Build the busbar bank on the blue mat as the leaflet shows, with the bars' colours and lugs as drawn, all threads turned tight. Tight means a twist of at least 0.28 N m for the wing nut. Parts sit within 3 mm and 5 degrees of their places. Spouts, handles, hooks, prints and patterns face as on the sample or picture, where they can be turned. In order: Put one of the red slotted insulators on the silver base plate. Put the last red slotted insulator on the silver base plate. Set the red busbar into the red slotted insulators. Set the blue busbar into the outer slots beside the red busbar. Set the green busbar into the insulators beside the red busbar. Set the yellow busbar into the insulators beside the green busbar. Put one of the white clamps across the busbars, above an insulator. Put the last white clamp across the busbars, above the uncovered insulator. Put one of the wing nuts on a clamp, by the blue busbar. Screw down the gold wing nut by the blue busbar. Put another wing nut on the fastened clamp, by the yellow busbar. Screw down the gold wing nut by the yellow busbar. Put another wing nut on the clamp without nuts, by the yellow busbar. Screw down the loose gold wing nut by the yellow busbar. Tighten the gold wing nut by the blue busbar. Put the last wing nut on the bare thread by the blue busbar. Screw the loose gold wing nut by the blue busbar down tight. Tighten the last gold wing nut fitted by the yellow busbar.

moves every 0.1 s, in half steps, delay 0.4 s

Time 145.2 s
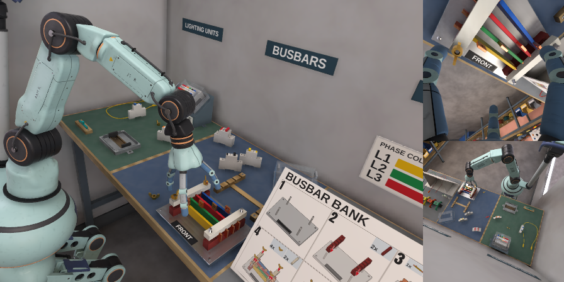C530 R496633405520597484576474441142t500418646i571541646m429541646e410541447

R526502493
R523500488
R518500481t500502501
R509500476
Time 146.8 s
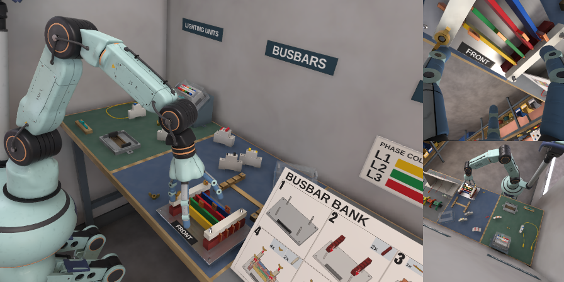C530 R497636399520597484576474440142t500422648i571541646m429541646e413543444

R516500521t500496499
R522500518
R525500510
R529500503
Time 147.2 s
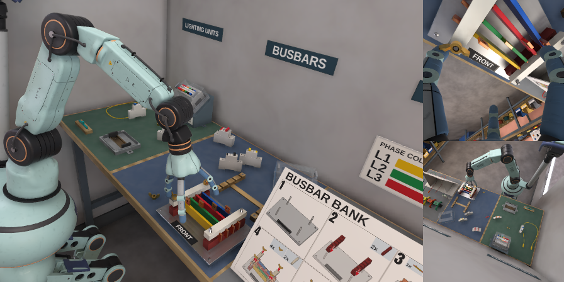C530 R495636403520597484576474441142t500419647i571541646m429541646e410542447

R528502494t500502500
R523500488t500503501
R515500481t500504501
R508500478t500505502
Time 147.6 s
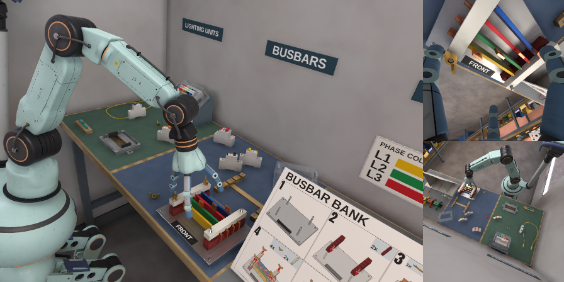C530 R499635407520597484576474441142t500414645i571541646m429541646e412543447

R500500474
R492502475t500505502
R485502477t500505502
R478500482t500503501
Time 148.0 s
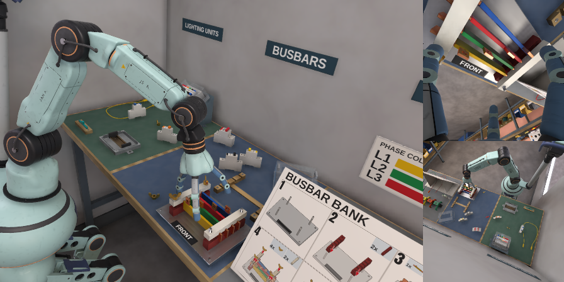C530 R504636405520597484576474441142t500414645i571541646m429541646e417545445

R472500490t500499500
R471500497
R473500504t500497499
R477500512t500496498
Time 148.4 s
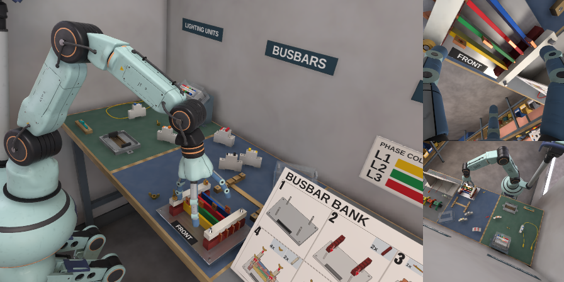C530 R503636400520597484576474440142t500420647i571541646m429541646e417545443

R485500519
R492500522t500496498
R501500524t500496499
R510500523
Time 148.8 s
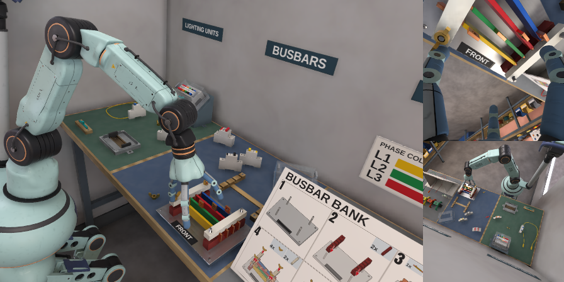C530 R497636399521597484576474441142t500421648i571541646m429541646e413543445

R509500515
hold
hold
Rt500501500
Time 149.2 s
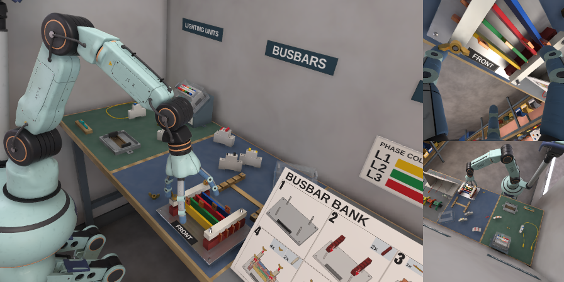C530 R495636403520597484576474441142t500418646i571541646m429541646e410542447

R502500501
R508500509
R517500514t500501500
R522500510
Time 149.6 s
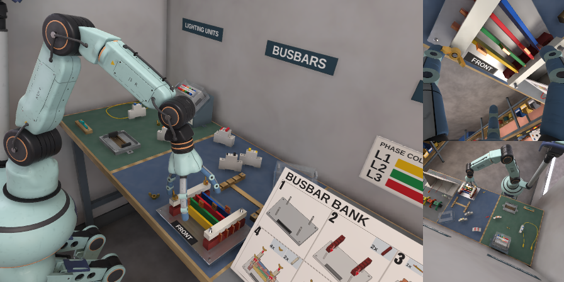C530 R496636405520597484576474441142t500416646i571541646m429541646e411542447

R526500503t500501500
R527502496t500502501
R523502488
R515502481t500504502
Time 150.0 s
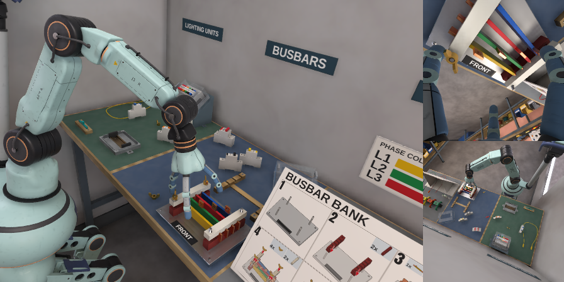C530 R498636407520597484577474441142t500417646i571541646m429541646e412542447

R509500476
R503500474t500505502
R493500474
R484500479
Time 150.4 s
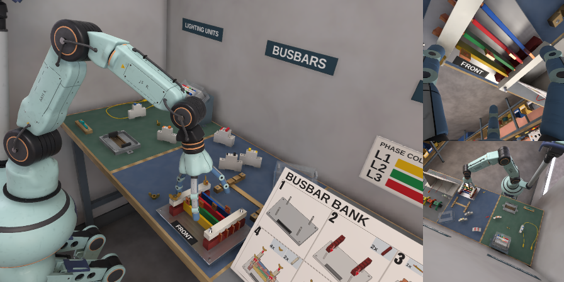C530 R503636405520597484576474441142t500415645i571541646m429541646e416544446

R478500482
R475500490
R471500497t500499500
R473500504t500498499
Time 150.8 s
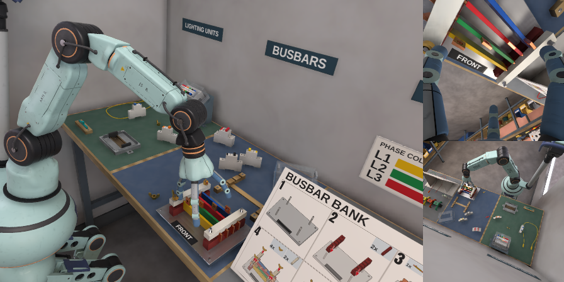C530 R503636400520597484576474440142t500419647i571541646m429541646e417545444

R477500512t500497499
R485500519t500496498
R490500522t500495498
R498502524
